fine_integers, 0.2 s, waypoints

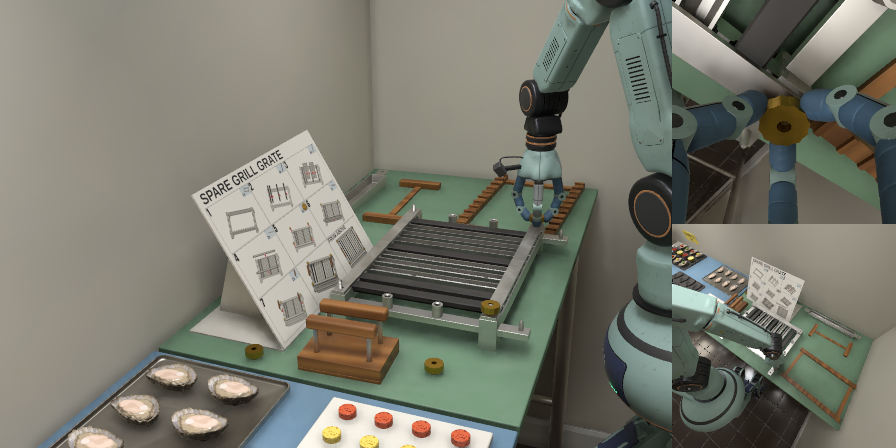R 155 -288 81, -1 1 -100, -11 -99 -1, 24, tips 0 -20 147, 18 10 145, -17 9 146. Base. Camera 328 1188 664, 16 -91 -38, -99 -15 -4
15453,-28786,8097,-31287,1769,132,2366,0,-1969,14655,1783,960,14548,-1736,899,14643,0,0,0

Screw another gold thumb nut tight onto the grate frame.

15581,-28938,8103,-30019,9162,75,889,0,-479,14051,186,220,13756,-62,-102,13702,-8,-19,0
